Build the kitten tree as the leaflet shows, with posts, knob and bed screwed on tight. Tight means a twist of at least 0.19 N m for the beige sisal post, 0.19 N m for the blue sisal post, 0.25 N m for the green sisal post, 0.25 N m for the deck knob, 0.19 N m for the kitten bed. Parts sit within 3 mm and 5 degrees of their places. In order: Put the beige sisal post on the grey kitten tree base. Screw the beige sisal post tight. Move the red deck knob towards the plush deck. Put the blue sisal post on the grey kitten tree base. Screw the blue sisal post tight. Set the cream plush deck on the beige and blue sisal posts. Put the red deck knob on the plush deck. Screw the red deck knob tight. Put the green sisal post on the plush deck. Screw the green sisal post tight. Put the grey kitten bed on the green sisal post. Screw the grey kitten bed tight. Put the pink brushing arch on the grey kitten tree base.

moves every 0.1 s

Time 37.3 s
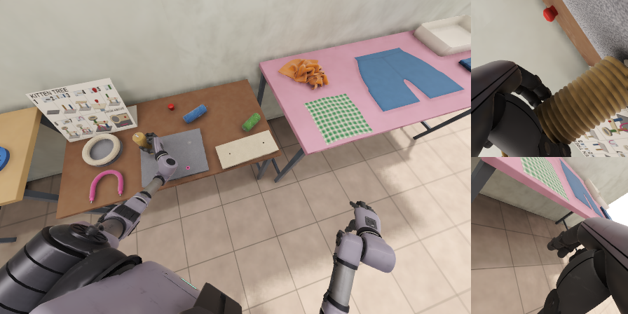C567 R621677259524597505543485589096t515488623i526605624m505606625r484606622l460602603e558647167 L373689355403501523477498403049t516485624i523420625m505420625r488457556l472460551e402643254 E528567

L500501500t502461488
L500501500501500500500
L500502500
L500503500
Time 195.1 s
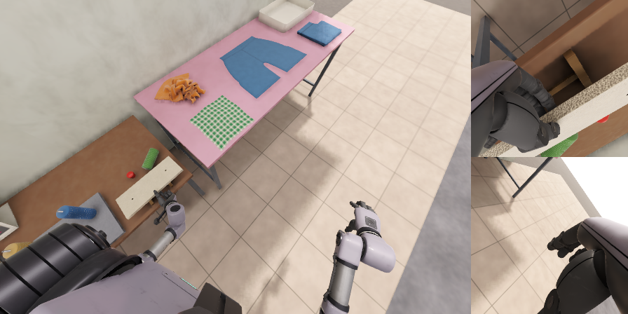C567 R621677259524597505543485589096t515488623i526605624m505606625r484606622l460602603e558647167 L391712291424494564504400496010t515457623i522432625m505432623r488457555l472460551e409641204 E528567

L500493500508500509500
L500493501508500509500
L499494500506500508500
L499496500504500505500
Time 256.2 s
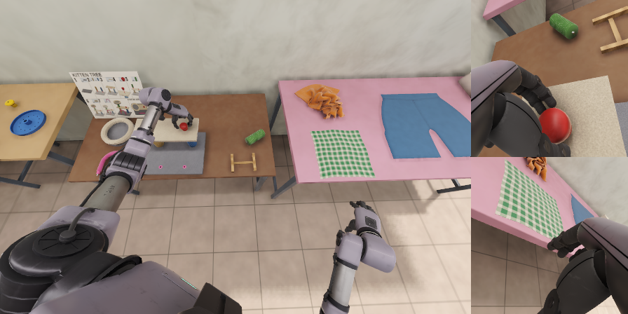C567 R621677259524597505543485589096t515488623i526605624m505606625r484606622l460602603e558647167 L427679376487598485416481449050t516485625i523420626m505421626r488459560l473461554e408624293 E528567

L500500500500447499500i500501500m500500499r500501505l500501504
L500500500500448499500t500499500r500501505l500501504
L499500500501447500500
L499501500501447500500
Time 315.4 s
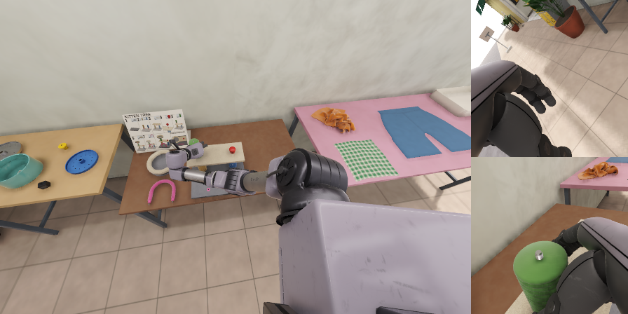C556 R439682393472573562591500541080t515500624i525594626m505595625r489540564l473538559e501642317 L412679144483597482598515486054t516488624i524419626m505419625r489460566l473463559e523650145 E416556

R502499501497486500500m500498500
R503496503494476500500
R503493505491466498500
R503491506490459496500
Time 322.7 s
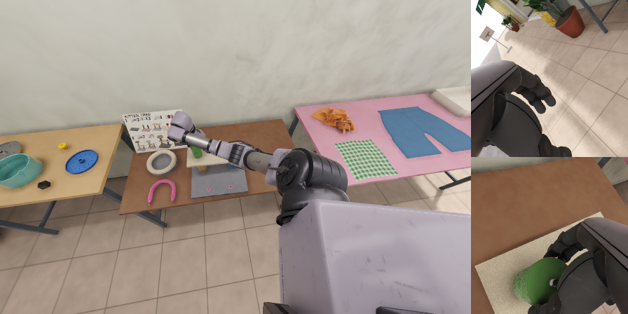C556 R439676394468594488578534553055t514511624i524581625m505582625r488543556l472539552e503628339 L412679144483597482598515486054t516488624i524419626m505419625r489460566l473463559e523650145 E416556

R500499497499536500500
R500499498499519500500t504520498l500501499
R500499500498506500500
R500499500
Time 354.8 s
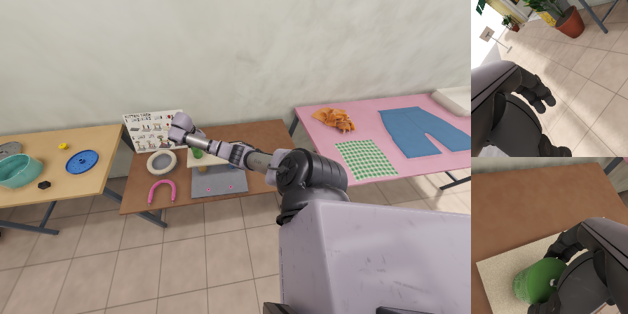C556 R439677394471594484570533563053t516512624i523580625m505581625r488542557l472540551e504629339 L412679144483597482598515486054t516488624i524419626m505419625r489460566l473463559e523650145 E416556

Rt502539489r500501499l500501500
hold
hold
R501499500499509501500
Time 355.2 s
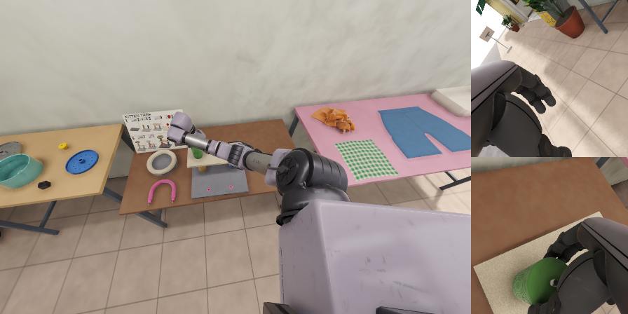C556 R439677393470594485573533560053t515512624i523580625m505581625r488543556l472540551e504629339 L412679144483597482598515486054t516488624i524419626m505419625r489460566l473463559e523650145 E416556

R501499499499518501500
R501499499498525502500
R501499499498528502500
R501499498499525502500
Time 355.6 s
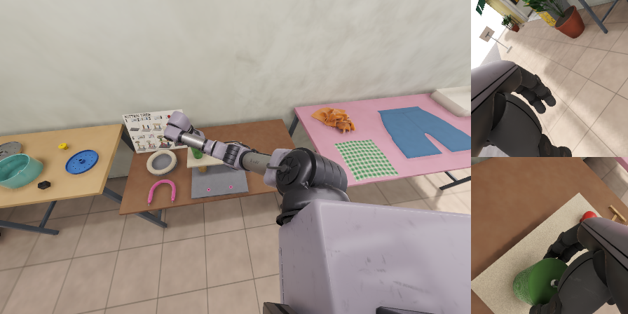C556 R440677394467594496589533532053t513512624i523580625m505581625r488543556l472541551e499627338 L412679144483597482598515486054t516488624i524419626m505419625r489460566l473463559e523650145 E416556

R501499498499519502500
R501499499499511502500t506538490m500477494
hold
Rt509539491
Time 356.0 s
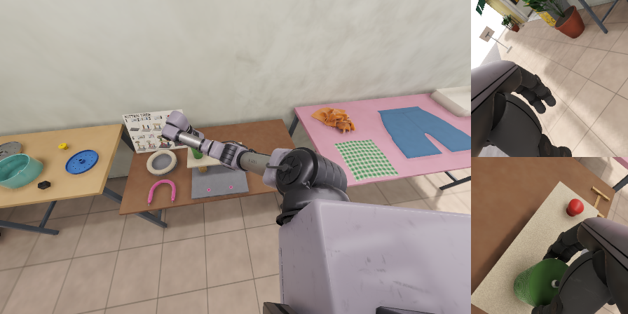C556 R440677393467594503593532516053t511512624i523579625m505582625r488543556l472541551e496626337 L412679144483597482598515486054t516488624i524419626m505419625r489460566l473463559e523650145 E416556

hold
R500499500498502502500
R500499499498510502500
R500499499499518502500
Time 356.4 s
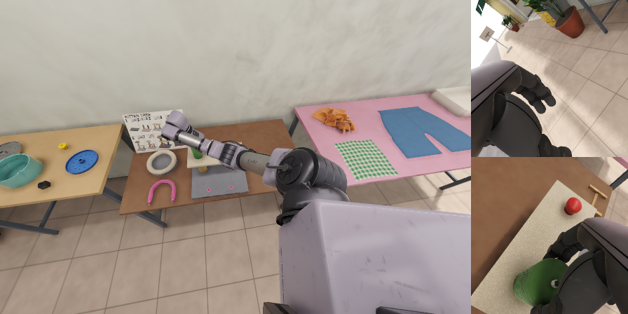C556 R440677393467594504594532511053t512512624i523579625m505581625r488543556l472541551e495625337 L412679144483597482598515486054t516488624i524419626m505419625r489460566l473463559e523650145 E416556

R499499499499520502500t509539490
R499499499499517502500
R499499499499511503500
Rt512539490
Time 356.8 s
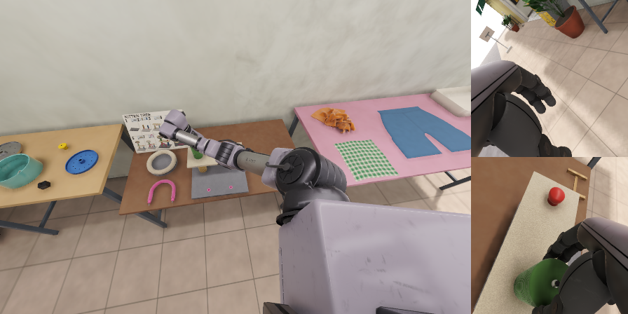C556 R440677393469594512594532490053t510512624i523579625m505582625r488543556l472541551e493624337 L412679144483597482598515486054t516488624i524419626m505419625r489460566l473463559e523650145 E416556

hold
hold
Rt507521498i499489499m500488498
Rt499500500i500499500m500499500
Ri500501500m500501500
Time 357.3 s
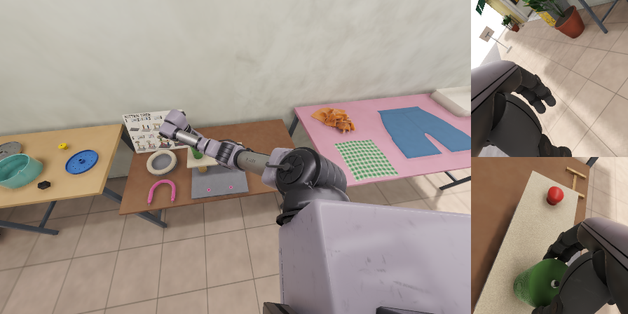C556 R440677393469594512594533490057t510510624i524580625m505583625r488543556l472541551e493624337 L412679144483597482598515486054t516488624i524419626m505419625r489460566l473463559e523650145 E416556

Rt500500499
Rt501500500i500500499
Ri500500499m500501500
Rt501496500i500504500m500504500
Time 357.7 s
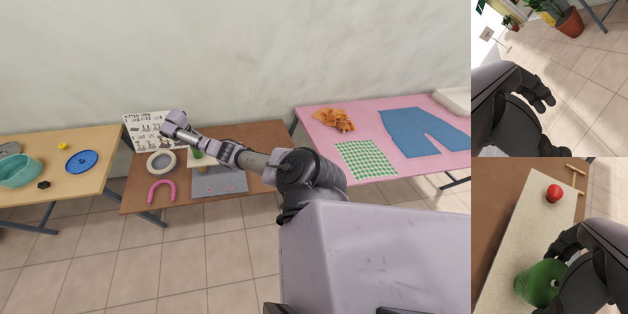C556 R440677393467594511593534488060t510509624i524583625m505585625r488543556l472541551e493624338 L412679144483597482598515486054t516488624i524419626m505419625r489460566l473463559e523650145 E416556

Rt503492500i501508501m500508500r500498505l500498504
Rt503492501i501511501m500510500r500499505l500499504
Rt503496501i500505500m500505500r500499505l500499504
Rm500500499r500499505l500499504
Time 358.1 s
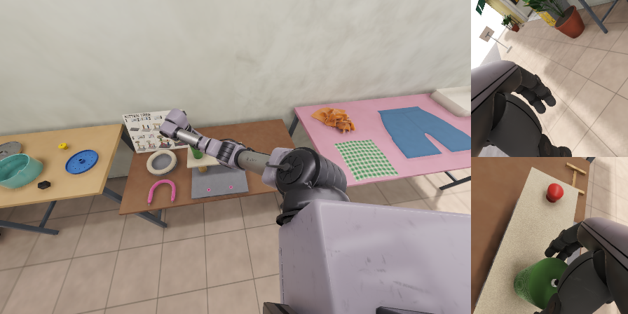C556 R440677393467594511593534488077t514501624i525592625m505594625r488541561l473539555e494624338 L412679144483597482598515486054t516488624i524419626m505419625r489460566l473463559e523649145 E416556

Rt501501500m500497500r500499505l500499504
Rt501501500m500498500r500499504l500499503
hold
hold
hold
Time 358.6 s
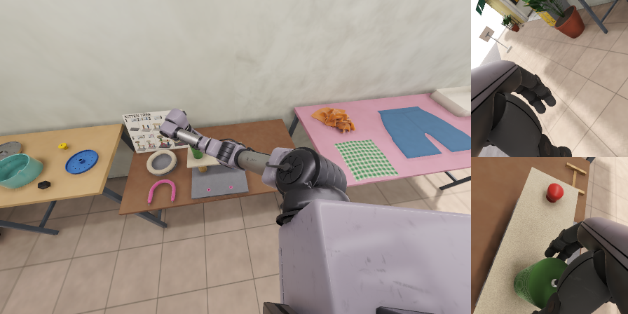C556 R440677393467594511593534488074t515502625i525591625m505591625r489540566l473538559e494624338 L412679144483597482598515486054t516488624i524419626m505419625r489460566l473463559e523650145 E416556

R500491500500493500500t500503500i500496500m500496500
R500482501500484500500t500504500i499495500m500495500
R500482503500474500500t500504500i499495500m500495500
R501487503500466500500t500504500i500495500m500495500
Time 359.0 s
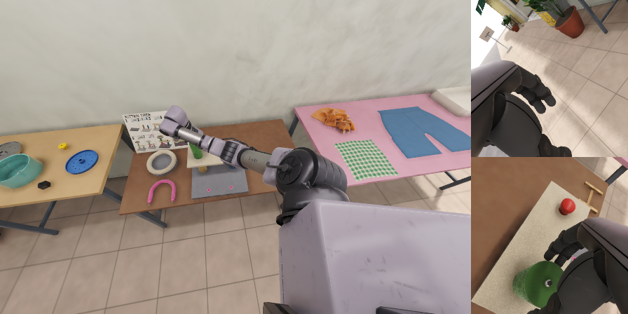C556 R440671393465594501593534515065t515506624i524586625m505586625r489540566l473538559e497624339 L412679144483597483598515486054t516488624i524419626m505419625r489460566l473463559e523650145 E416556

R500488503500459500500t500504500
R499487503500454500500t501500500i500499500m500499500
R498486503500452500500t500506500i500497500m500497500r500500499
R498486502500454500500t501513499i499493500m500493499r500500497l500500498
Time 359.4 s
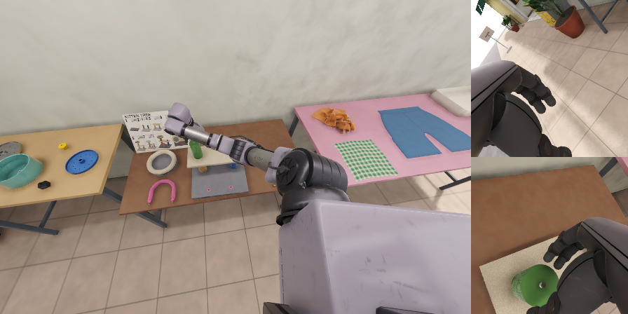C556 R439665394472594479563534570056t515511625i524582625m505582625r489540565l473538559e506626343 L412679144483597483598515486054t516488624i524419626m505419625r489460566l473463559e523649145 E416556

R500487503501458500500t501517499i499492500m500492499
R503489506503465500500t500497500i500503500m500503500r500500501l500500501
R510491513507473499500
R518491517512481499500
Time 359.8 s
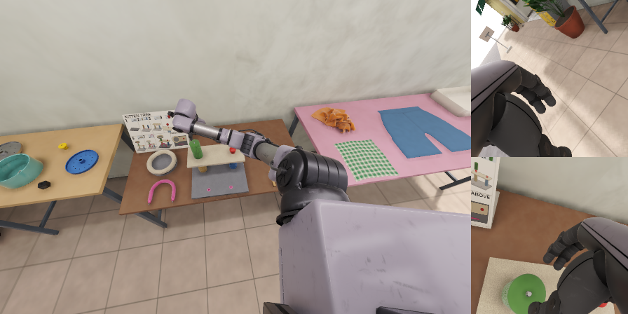C556 R443660398485596476523527594055t515513624i524583625m505583625r489540565l473538559e516623350 L412679144483597483598515486054t516488624i524419626m505419625r489460566l473463559e523649145 E416556

R521492514512487498500r500500501
R519494509509491496500
R511497504505496497500
hold
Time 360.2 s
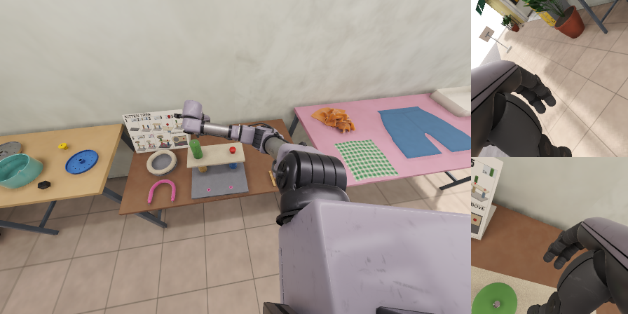C556 R449658401491599487513514598057t515511624i524583625m505584625r489540566l473538559e528619355 L412679144483597483598515486054t516488624i524419626m505419625r489460566l473463559e523649145 E416556

hold
hold
B502500500
B508502500
B517505500
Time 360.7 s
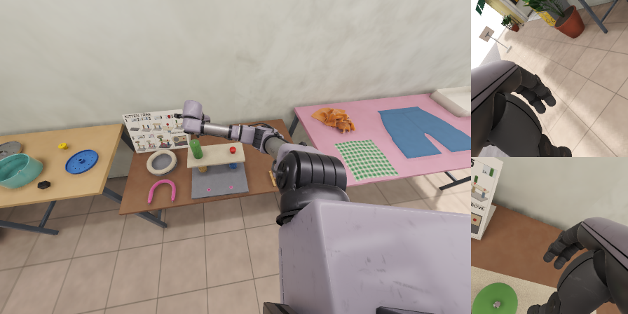C556 R450658401491599487513515598057t515511624i524583625m505584625r489540566l473538559e528619355 L412680144483597482598515486054t516488624i524419626m505419625r489460566l473463559e523649145 E416556

B527508500
B536509501
B545511501
R498499501 B552514501
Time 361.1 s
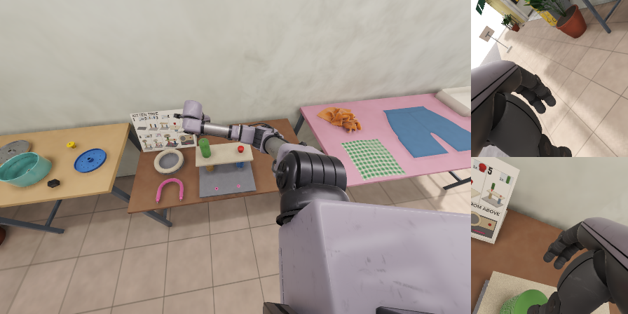C556 R450658401491599487513515598057t515511624i524583625m505584625r489540566l473538559e528619355 L412680144483597482598515486054t516488624i524419626m505419625r489460566l473463559e523649145 E416556

B557516501
B561516501
B564516500
B566517500
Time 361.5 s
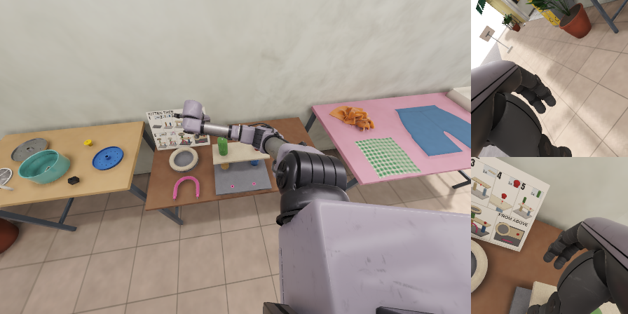C556 R449658402491599487513515598057t515511624i524583625m505584625r489540566l473538559e528619355 L412679144483597482598515486054t516488624i524419626m505419625r489460566l473463559e523649145 E416556

B567518501
B567518501
B565517501
B559516501
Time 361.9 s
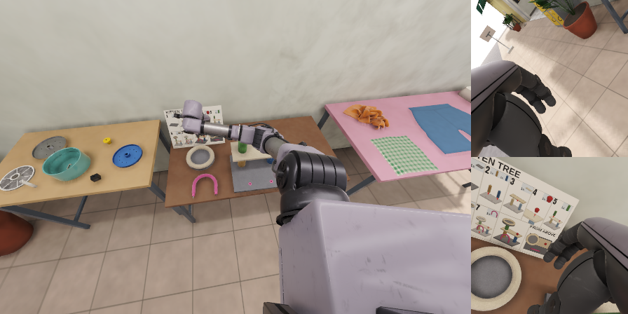C556 R449658401491599487513515598057t515511624i524583625m505584625r489540566l473538559e528619355 L411679144482597482598515486054t516488624i524419626m505419625r489460566l473463559e523650145 E416556

B556515501
B549513501
B544511501
B535509500
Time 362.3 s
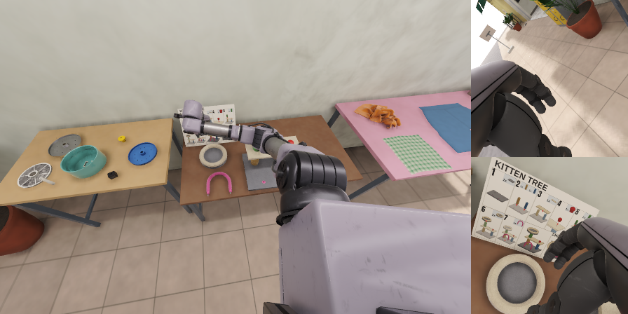C556 R449658401491599487513515598057t515511624i524583625m505584625r489540566l473538559e528619355 L411679144482597482598515486054t516488624i524419626m505419625r489460566l473463559e523650145 E416556

B526507500
B516505500
B508502500
hold
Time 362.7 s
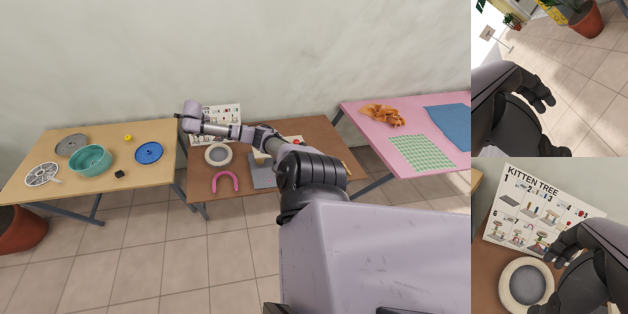C556 R449658401491599486513515598057t515511624i524583625m505584625r489540566l473538559e528619355 L411679144483597482598515486054t516488624i524419626m505419625r489460566l473463559e523650145 E416556

hold
hold
hold
hold
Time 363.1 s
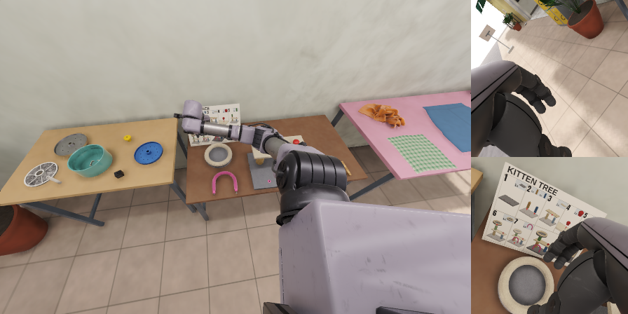C556 R449658401491599486513515598057t515511624i524583625m505584625r489540566l473538559e528619355 L412679144483597482598515486054t516488624i524419626m505419625r489460566l473463559e523650145 E416556

hold
R500502500 L500501500
R500507500e500507500 L500507500e500507500
R500515500e500516500 L500516500e500516500
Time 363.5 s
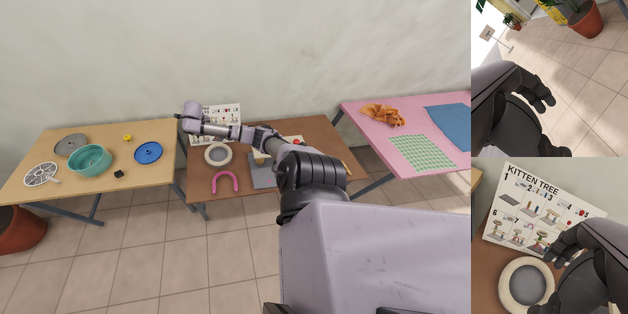C556 R449659402491599487513515598057t515511624i524583625m505584625r489540566l473538559e528619355 L412680144483597482598515486054t516488624i524419626m505419625r489460566l473463559e523649145 E416556

R500522500e500522500 L500523500e500522500
R500525500e500524499 L500525500e500522501
R500525500e500524498 L500525500e501522501
R500521500e500521500 L500520500e500521500
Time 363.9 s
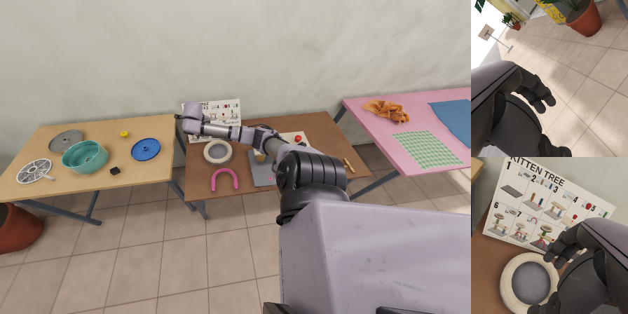C556 R449660402491599487513515598057t515511624i524583625m505584625r489540566l473538559e528619354 L412681144483597482598515486054t516488624i524419626m505419625r489460566l473463559e523649145 E416556

R500514500e501516502 L500513500e499518498
L500504500
hold
hold
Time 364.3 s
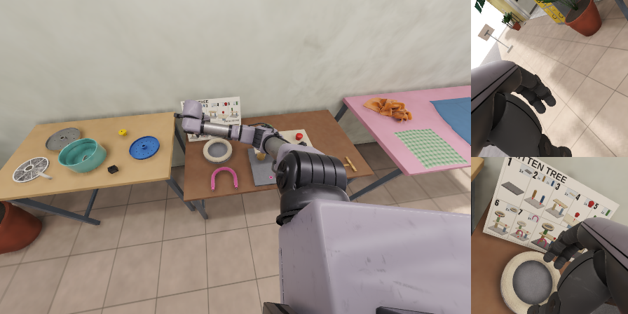C556 R449658402491599487513515598057t515511624i524583625m505584625r489540566l473538559e528619355 L412679144483597482598515486054t516488624i524419626m505419625r489460566l473463559e523650145 E416556

hold
hold
R501514503501499500500
R503528507502498501500
R506540508503497501500
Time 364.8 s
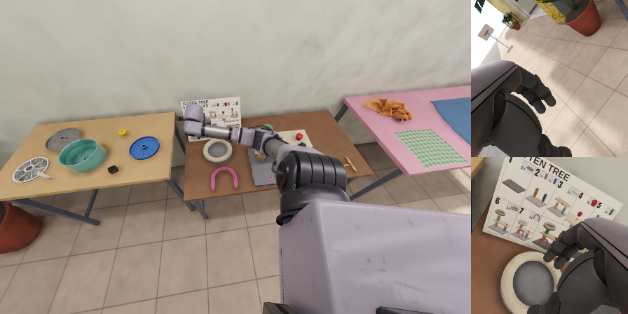C556 R450664403491599488512513598058t515511624i524583625m505584625r489540566l473538559e528622353 L412679144483597482598515486054t516488624i524419626m505419625r489460566l473463559e523650145 E416556

R509544508504496500500
R511549506505496500500
R513549505505495500500
R516550502505494499500
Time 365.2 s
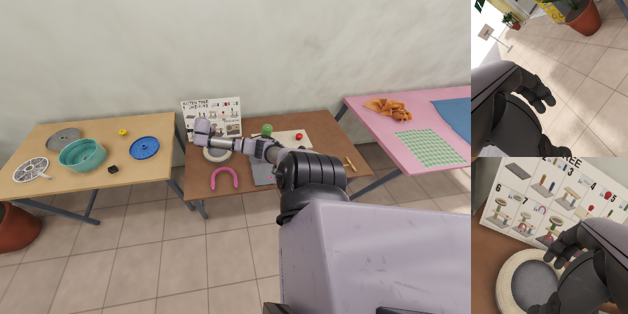C556 R454684406492599493506508600058t515511624i524583625m505584625r489540566l473538559e531629347 L412679144483597482598515486054t516488624i524419626m505419625r489460566l473463559e523650145 E416556

R518549500505493498500
R519548497504492497500
R520545494503492497500
R519539493503493497500
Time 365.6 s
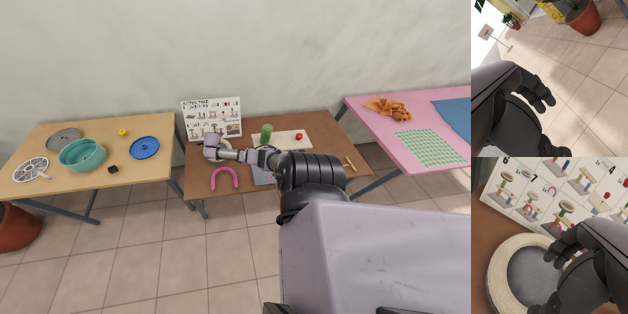C556 R462704405496600497495502600058t515511624i524583625m505584625r489540566l473538559e534636340 L412679144483597482598515486054t516488624i524419626m505419625r489460566l473463559e523650145 E416556

R517534492502493497500
R513527492502494498500
R510520494501496499500
R506511496
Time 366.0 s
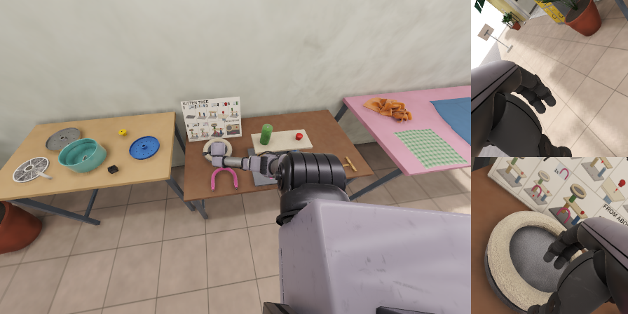C556 R468716402500600500486500599058t515511624i524583625m505584625r489540566l473538559e536639335 L412679144483597482598515486054t516488624i524419626m505419625r489460566l473463559e523650145 E416556

R502503500500499500500
hold
hold
R500511500
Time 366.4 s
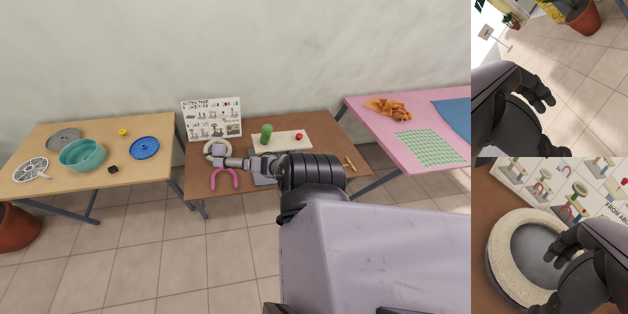C556 R469717402500600500485500599058t515511624i524583625m505584625r489540566l473538559e537639335 L412679144483597482598515486054t516488624i524419626m505419625r489460566l473463559e523650145 E416556

R500522500501500500500
R500525499
R500522499
R500518499
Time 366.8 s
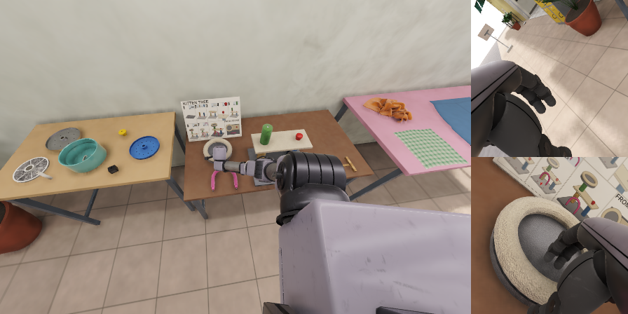C556 R469726402500600500485500599058t515511624i524583625m505584625r489540566l473538559e529642331 L412679144483597482598515486054t516488624i524419626m505419625r489460566l473463559e523650145 E416556

R500515500
R500509499
R500503500
hold
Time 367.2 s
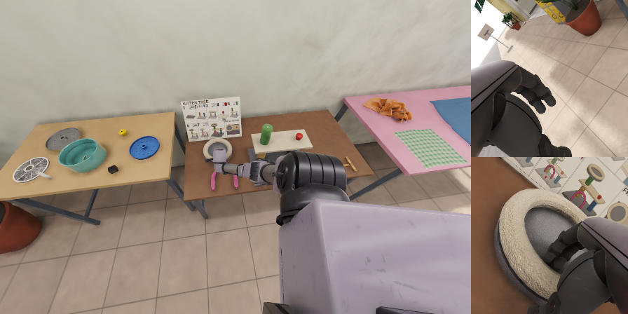C556 R469730402500600500485500599058t515511624i524583625m505584625r489540566l473538559e525643329 L412679144483597482598515486054t516488624i524419626m505419625r489460566l473463559e523650145 E416556

hold
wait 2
Rt500504500i500496500m500497500
Rt500505500i500495500m500495500
Rt500505500i500495500m500495500
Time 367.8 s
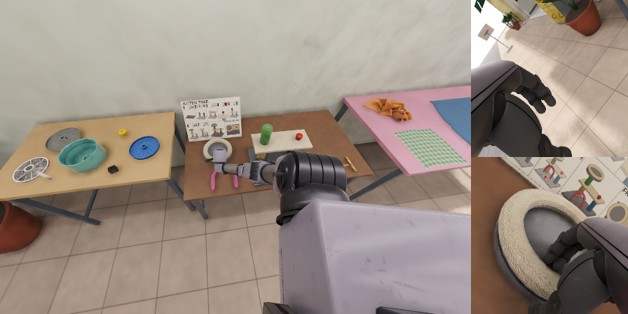C556 R469730402500600500485500599050t515514624i523579625m505580625r489540566l473538559e525642329 L412679144483597482598515486054t516488624i524419626m505419625r489460566l473463559e523650145 E416556

Rt500504500i500495500m500495500
Rt500504500i500495500m500495500
Rt500504500i500495500m500495500
Rt500504500i500495500m500495500
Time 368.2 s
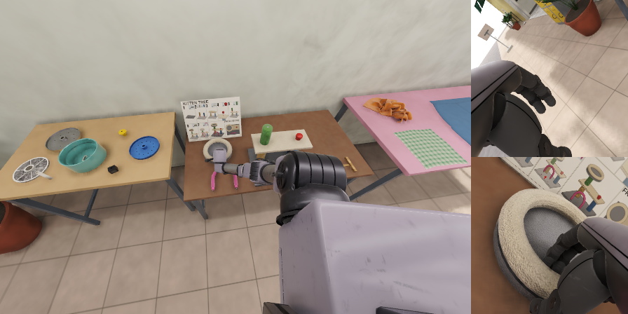C556 R469730402500600500485500599039t515519624i523573625m505574625r489540566l473538559e525642329 L412679144483597482598515486054t516488624i524419626m505419625r489460566l473463559e523650145 E416556

Rt500504500i500495500m500495500
Rt500504500i500495500m500495500
Rt500504500i500495500m500495500
Rt500505500i500495500m500495500
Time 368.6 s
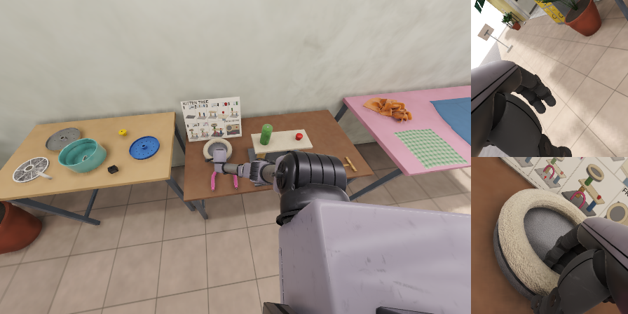C556 R469730402500600501485499599030t515523625i522568626m505568626r489540566l473538559e525642329 L412679144483597482598515486054t516488624i524419626m505419625r489460566l473463559e523650145 E416556

Rt500501500i500499500m500499500
Rt501515496i499493498m500494497r500500499l500500499
Rt503530490i499486495m500487494r500500497l500500497
Rt504539484i498481493m500482492
Rt504536485r500500497l500500498
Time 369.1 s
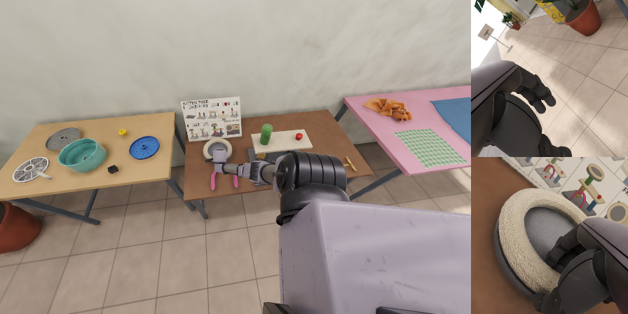C556 R469731402500600500485500599026t515526624i522566625m505567625r489540563l473538557e525642329 L412679144483597482598515486054t516488624i524419626m505419625r489460566l473463559e523650145 E416556

Rt505537484i498480493m500481492r500500497l500500498
Rl500500498
R500495501r500500497l500500498
R500486501
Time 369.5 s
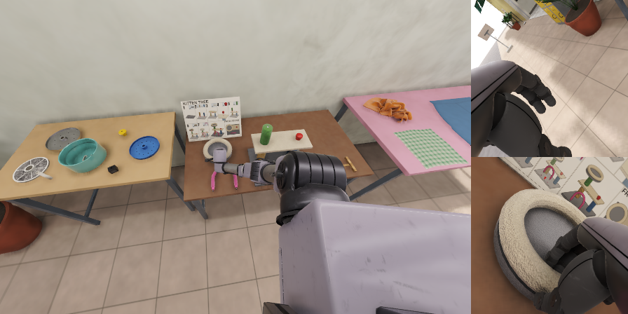C556 R469729402500600500485500599025t515527624i522567625m505567625r489540560l473538554e526642329 L412679144483597482598515486054t516488624i524419626m505419625r489460566l473463559e523650145 E416556

R500479501501501500500r500501497l500501498
R500475500503501500500
R500474499505500500500
R500476499508499501500t505534486r500501498l500501498
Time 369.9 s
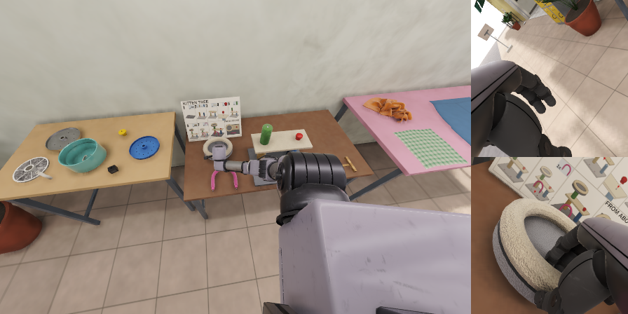C556 R469719402500600505485495599024t514528623i522567625m505568625r488541557l473539553e535641332 L412679144483597482598515486054t516488624i524419626m505419625r489460566l473463559e523650145 E416556

R500480499510500502500
R500482499510500502500
R499487499508500501500
hold
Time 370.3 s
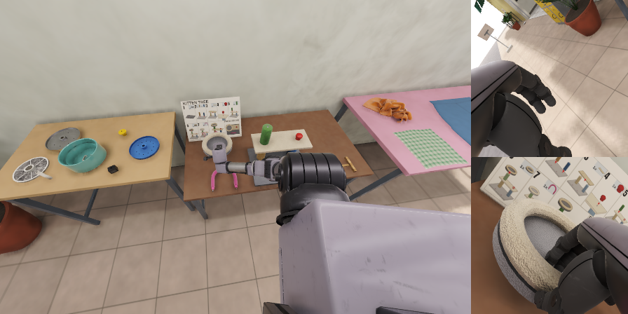C556 R469713402498599517486483598024t514528623i522567625m505568625r488542556l472540551e540641332 L412679144483597482598515486054t516488624i524419626m505419625r489460566l473463559e523649145 E416556

hold
R500499501
hold
hold
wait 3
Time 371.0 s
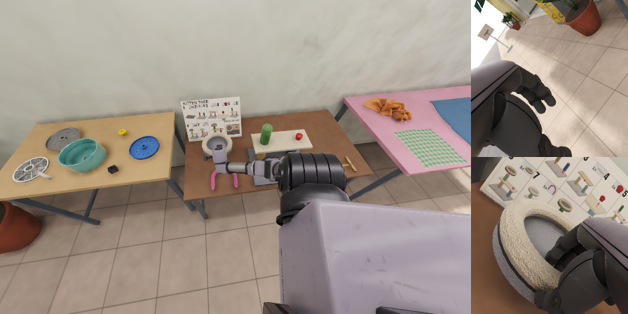C556 R469713402498599517486483598024t514528623i522567625m505568625r488542556l472540551e540641332 L412679144483597482598515486054t516488624i524419626m505419625r489460566l473463559e523650145 E416556

R490494489503497496500
R479488476505494492500
R470483465505492490500t506533486i498478492m500480491r500501500l500501500
R467479462504492490500
